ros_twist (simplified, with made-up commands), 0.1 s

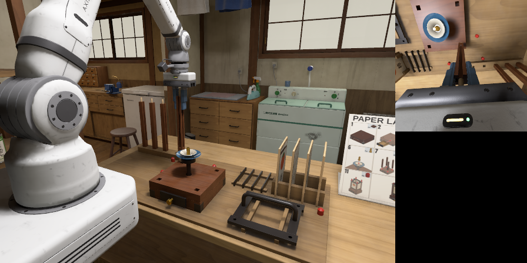R 561 49 306, 0 1 -100, -2 100 1, 20. Base. Camera -166 -444 482, 83 48 -30, 50 -87 -2

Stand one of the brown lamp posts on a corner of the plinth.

twist: {linear: {x: 0.007, y: -0.007, z: -0.026}, angular: {x: 0.00, y: 0.00, z: 0.00}}
gripper: {position: 0.000}
cmd_vel: {linear: {x: 0.000, y: 0.000}, angular: {z: 0.00}}
